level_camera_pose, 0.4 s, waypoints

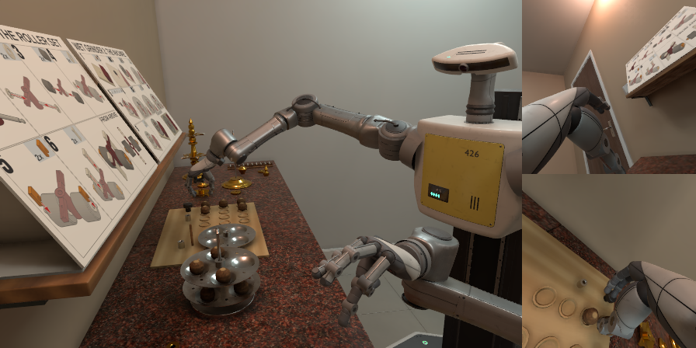R -253 451 1371, 2 98 20, -100 1 5, 48, tips 13 19 134, 25 82 135, 7 83 135, -11 43 71. L 90 320 466, -77 46 -45, 27 87 41, 104, tips 9 10 133, 25 -111 135, 7 -113 136, -11 -44 71. Base. Camera 558, -1 27 96, 100 5 0
R437613593502598520400501505048t500500500i500500500m500500500r500500500 L522580366423546455527587541104t500500500i500500500m500500500r500500500 B500500500

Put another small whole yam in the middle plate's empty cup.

R437622596501598521400500505048i500501500 L522580366424546455527587541104i501498499m500501500
